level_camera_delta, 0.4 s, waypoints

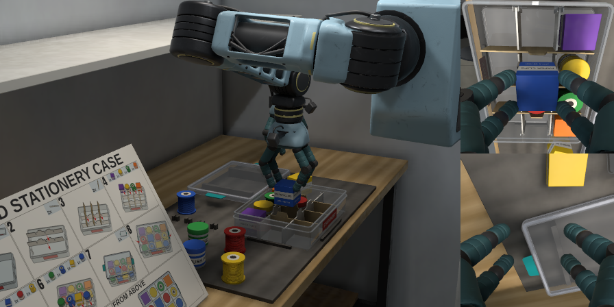R 138 470 1571, 0 100 0, -70 0 -71, 52, tips 19 -34 131, 19 34 131, -19 34 131, -19 -34 131. L 118 462 1278, 0 100 0, -89 0 46, 39, tips 19 28 131, 19 -28 131, -19 -28 131, -19 28 131. Base. Camera 580, 0 30 95, 100 1 0

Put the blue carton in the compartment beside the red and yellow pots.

R500500500500500500501t500500500i500500500m500500500r500500500 L499545499500501500485t500495499i500510498m500509498r500491498 B500500500
